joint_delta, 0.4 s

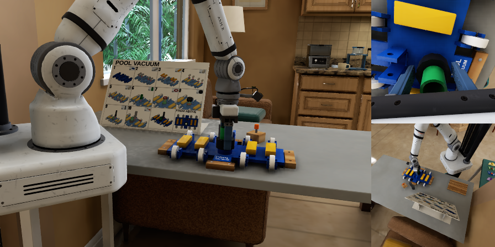R joints -3 35 118 0 26 31, 521 26 872, 0 0 -100, -47 -88 0, 64. Torso joints 534. Base. Camera -60 -752 1169, 48 84 -24, 87 -49 2

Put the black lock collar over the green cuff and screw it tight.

R500500499500500497481 B500500500
